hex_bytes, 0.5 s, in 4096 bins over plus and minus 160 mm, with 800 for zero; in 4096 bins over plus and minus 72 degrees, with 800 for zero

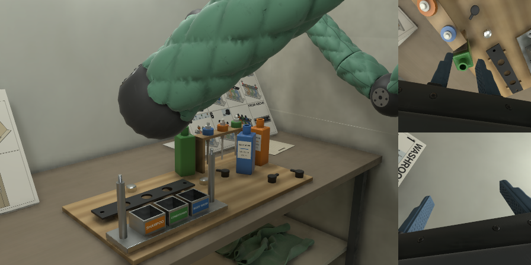R 101 -22 1394, -96 25 -9, -19 -88 -43, 110. L 4 232 1079, 0 100 0, -10 0 -99, 38. Base. Camera 444, 0 28 96, 100 0 0

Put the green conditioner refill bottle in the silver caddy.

8018018058008008000005F2848A3C80A800801A6B800800800
